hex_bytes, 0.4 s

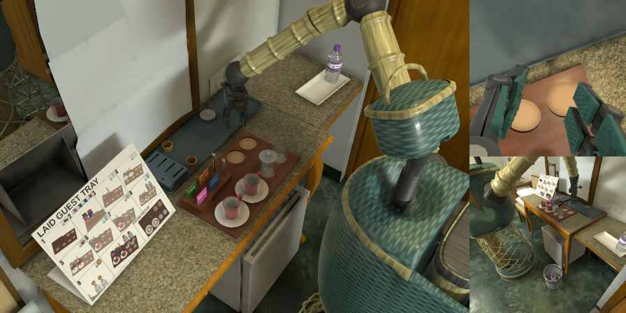R 4 1296 1374, -4 100 6, 95 2 31, 51. Base. Camera 2178, 0 74 68, 100 0 0

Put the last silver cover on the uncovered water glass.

B596F192D84084D48F8A4800800800
